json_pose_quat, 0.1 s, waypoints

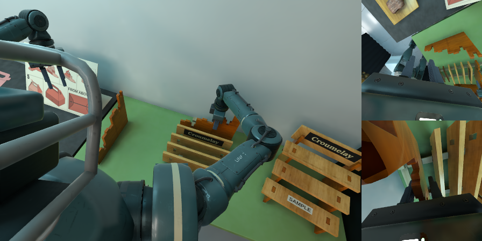R 518 -460 125, -2 -4 -100, -93 37 0, 34. L 530 191 341, -34 -8 -94, 45 -89 -8, 34. Base. Camera -50 -185 859, 62 -11 -78, -6 -99 9
{"right": {"position": [0.518, -0.460, 0.125], "rotation": [0.019, 0.561, -0.828, 0.014], "gripper": 0.034}, "left": {"position": [0.530, 0.191, 0.341], "rotation": [0.001, 0.956, 0.232, -0.177], "gripper": 0.034}, "base": [0.000, 0.000, 0.000]}

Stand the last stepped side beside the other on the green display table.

{"right": {"position": [0.518, -0.461, 0.125], "rotation": [0.020, 0.563, -0.826, 0.015], "gripper": 0.000}, "left": {"position": [0.530, 0.191, 0.340], "rotation": [0.002, 0.957, 0.232, -0.175]}}
